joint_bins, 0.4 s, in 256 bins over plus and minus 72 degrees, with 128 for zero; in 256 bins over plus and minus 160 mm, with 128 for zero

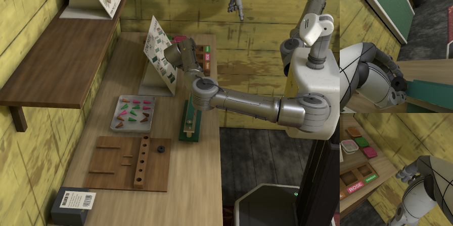R joints 72 134 -57 111 -93 86 -115, 347 -610 331, 0 0 -100, 42 -91 0, 104, tips 9 -10 133, 25 112 135, 7 113 135, -11 113 131. L joints 92 9 -67 69 121 -78 -64, 528 -224 120, 0 0 -100, 76 64 0, 25, tips 15 -29 134, 26 -71 136, 7 -71 135, -11 -45 62. Torso joints 639. Base. Camera 448 1370 1189, 10 -78 -61, -99 -12 0

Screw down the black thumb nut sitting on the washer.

128 128 128 128 128 128 128 255 128 128 128 128 128 128 128 128 128 128 128 128 129 129 126 128 130 129 127 25 127 134 130 128 125 129 128 125 129 128 127 127 127 128 128 128
